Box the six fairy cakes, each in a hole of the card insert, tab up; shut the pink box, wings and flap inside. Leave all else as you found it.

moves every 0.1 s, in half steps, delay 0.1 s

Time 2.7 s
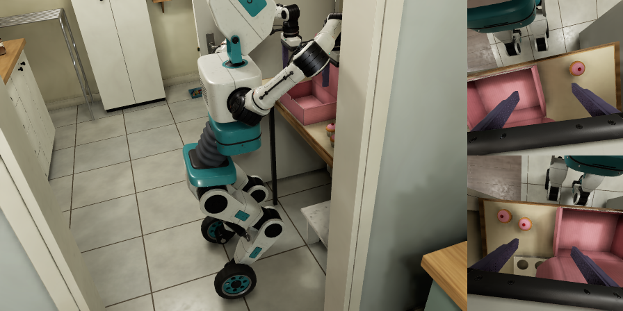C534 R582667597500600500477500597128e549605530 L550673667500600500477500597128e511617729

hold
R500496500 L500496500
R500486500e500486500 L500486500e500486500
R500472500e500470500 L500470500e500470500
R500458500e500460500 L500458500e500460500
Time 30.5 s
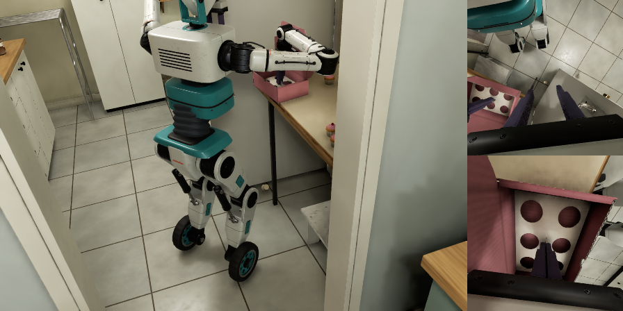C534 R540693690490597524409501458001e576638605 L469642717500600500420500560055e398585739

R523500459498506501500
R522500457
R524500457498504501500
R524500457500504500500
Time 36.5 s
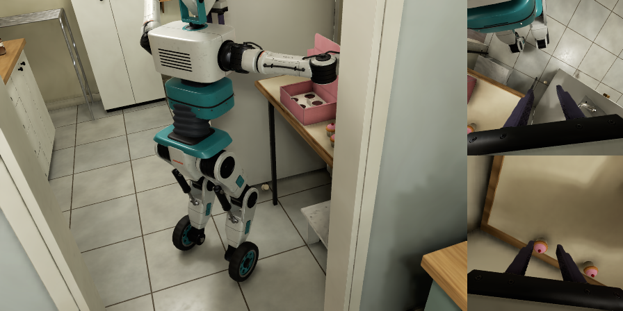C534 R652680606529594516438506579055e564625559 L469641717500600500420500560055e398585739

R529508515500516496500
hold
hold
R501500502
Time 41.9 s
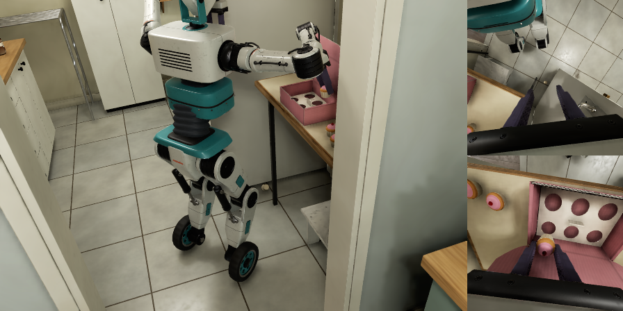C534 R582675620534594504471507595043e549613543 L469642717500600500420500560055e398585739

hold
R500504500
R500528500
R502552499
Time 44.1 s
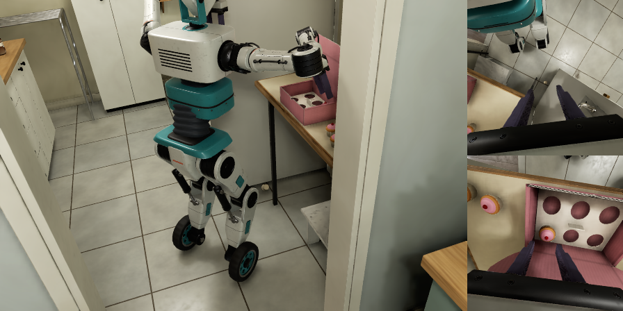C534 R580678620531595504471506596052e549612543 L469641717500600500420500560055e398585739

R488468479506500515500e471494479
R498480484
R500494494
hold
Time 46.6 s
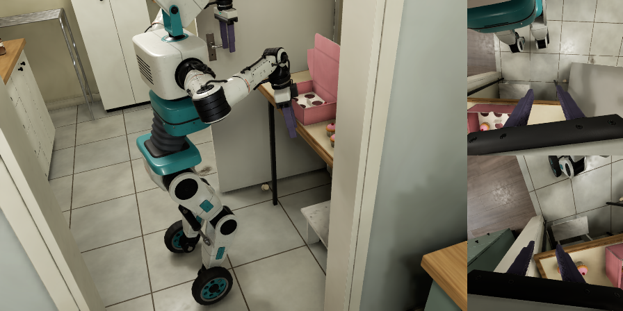C534 R536672537520598497517500599052e477611482 L486641673500600500455500589055e429585725

B520498427
B520498424
R499500498 L501500497 B521498423
B521499424
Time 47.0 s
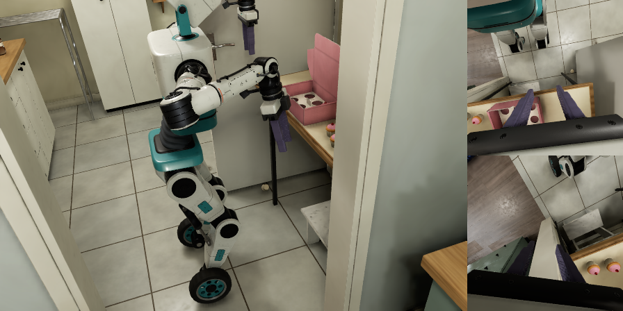C534 R527672516519598492538500592052e457611476 L509641660500600500477500597055e464585724

B520499427
B518499431
B517499437
B515499444
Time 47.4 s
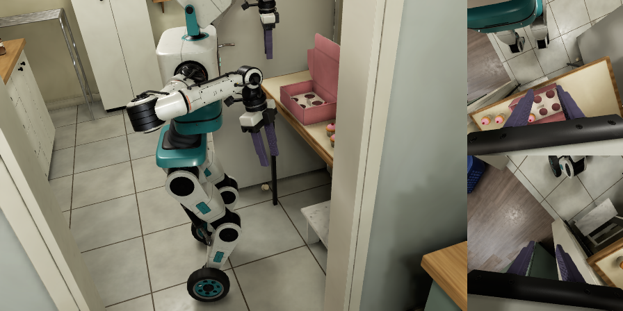C534 R512672499517598488558500582052e435611475 L527641643500600500499500600055e498585714

R501500502 B513499453
B510500463
R500500500 L499500503 B507500474
R501500502 B504500485
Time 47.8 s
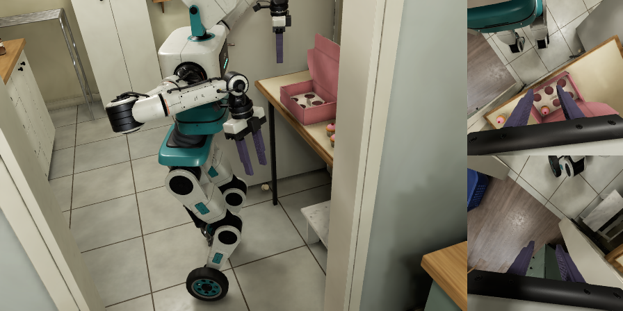C534 R502672490515598486568500573052e421611477 L536641631500600500512500599055e519585704

R503500501
hold
hold
hold
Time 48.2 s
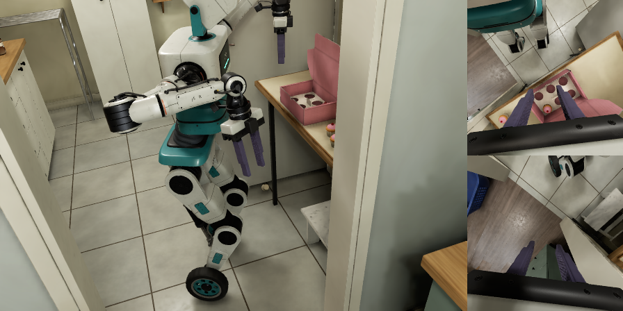C534 R502672489515598486569500572052e419611477 L537641630500600500514500599055e522585702

L500500500
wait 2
L511508528499500498500
L520516559
L527522586500500496500
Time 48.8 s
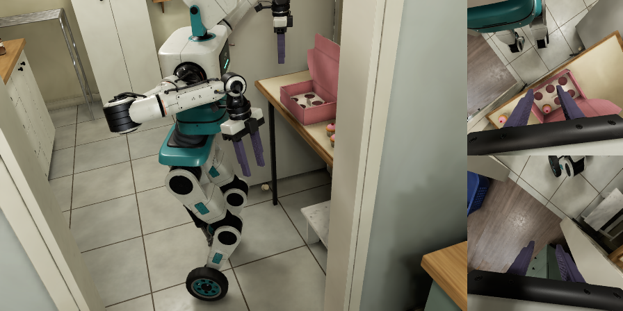C534 R502672489515598486569500572052e419611477 L538642632500600500514500599055e521586705

L532526599
L532528606500500496500e455546573
L534528607502500495500
L536526606502500495500
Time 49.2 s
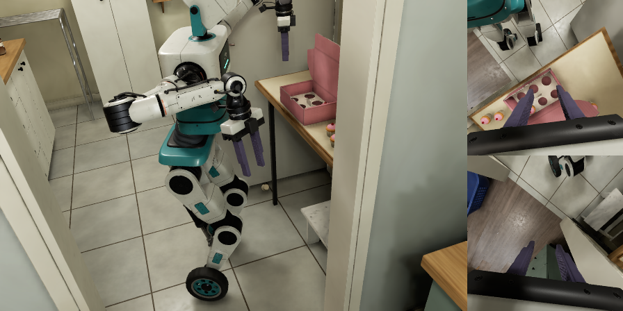C534 R502672489515598486569500572052e419611477 L544648653503600499514501599055e513596721

L539530607502500495500
L543530606502500495500
L546532602502498495500
L554534597502496495500
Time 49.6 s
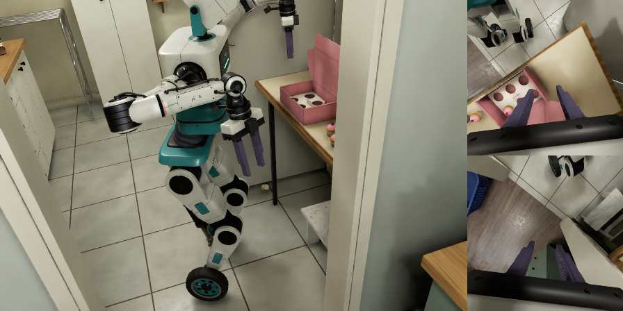C534 R502672489515598486569500572052e419611477 L552654676507600499514500599055e503608733

L563536592504496494500e478520515
L573540579503492492500
L584544564503490490500
L597548540503486490500
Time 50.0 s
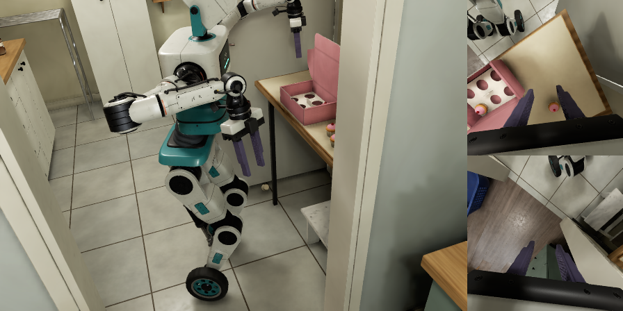C534 R501672489515598486569500572052e419611477 L565662696510599501510498599055e498614737

L606548513504484488500
L604548480506486483500
L595548457506490476500e551492465
L570544460505494474500
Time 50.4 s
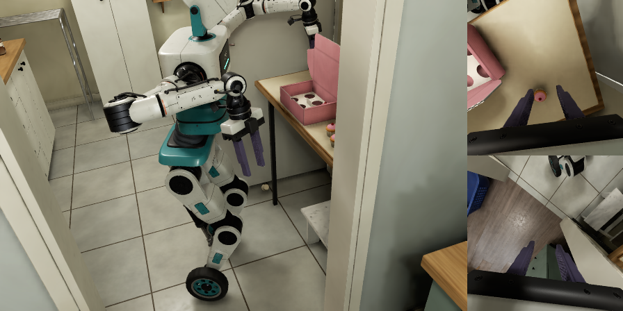C534 R502672489515598486569500572052e419611477 L586673700518598505499495600055e508614731

L542538475504500477500
L519524488501502485500
L509506495
hold
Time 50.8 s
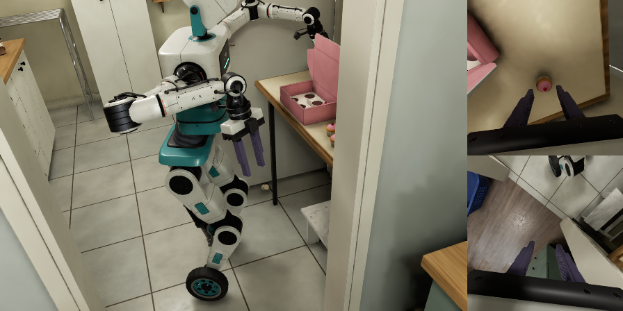C534 R502672489515598486569500572052e419611477 L596681695531595508497493600055e511614729

hold
hold
hold
L506518500
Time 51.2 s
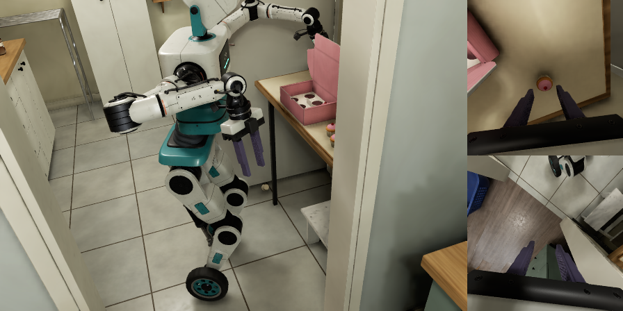C534 R502672489515598486569500572052e419611477 L597681695532594508497493600055e511615729

L511536502
L516546502
L517548504
L516546502
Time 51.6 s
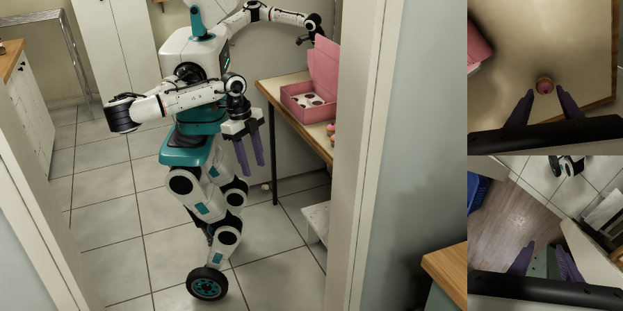C534 R502672489515598486569500572052e419611477 L599689695532594508497493600055e513616728

L514540503
L507522502
hold
L499500498
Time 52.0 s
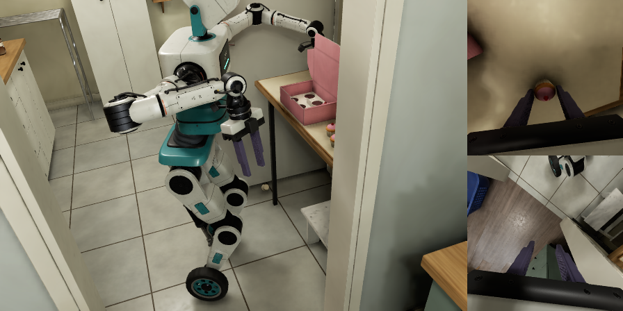C534 R502672489515598486569500572052e419611477 L602696696532594508497493600055e515619727

L500500500500500500487
hold
hold
hold
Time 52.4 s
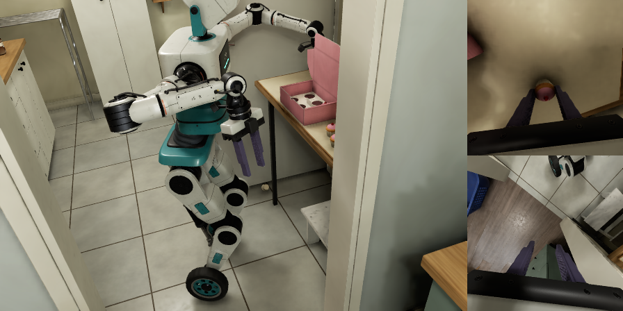C534 R502672489515598486569500572052e419611477 L602696696532594508497493600048e515619727

hold
hold
hold
hold
R507510508499490498503 L496474500
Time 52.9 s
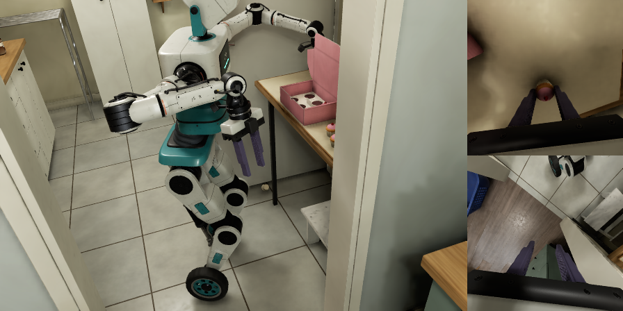C534 R502672489515598486569500572052e419611477 L602696696532594508497493600044e515619727

R515522518499478496500 L489444500500496500500e488478507
R522536530498466494500 L472422506500490500500e479472512
R530548540497456493500 L457412512500484500500
R534552545496450491500 L448408516500482500500
